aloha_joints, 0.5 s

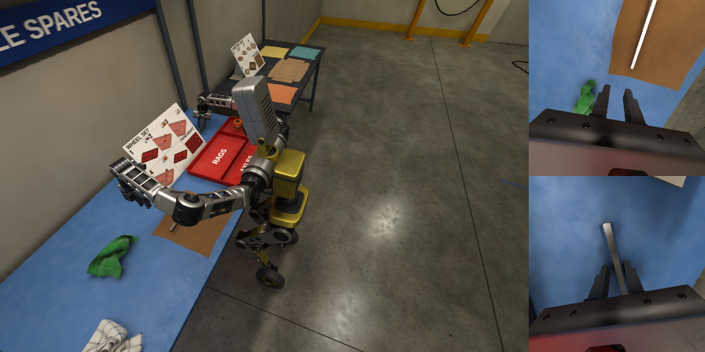R joints 93 35 -96 41 -82 77 -107, 637 -347 21, 20 8 -98, 90 38 22, 26. L joints -23 126 30 85 -57 95 -76, 419 405 203, 0 0 -100, -100 0 0, 25. Torso joints 310. Base. Camera -235 777 1005, 24 -63 -74, -94 -35 0
[-0.398, 2.206, 0.524, 1.491, -0.991, 1.652, -1.332, 0.22, 1.625, 0.604, -1.668, 0.714, -1.433, 1.349, -1.874, 0.24, 0.310, 0.000, 0.000, 0.000]

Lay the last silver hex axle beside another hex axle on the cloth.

[-0.402, 2.210, 0.525, 1.488, -0.989, 1.651, -1.333, 0.22, 1.607, 0.589, -1.666, 0.686, -1.432, 1.337, -1.888, 0.24, 0.310, 0.000, 0.000, 0.000]
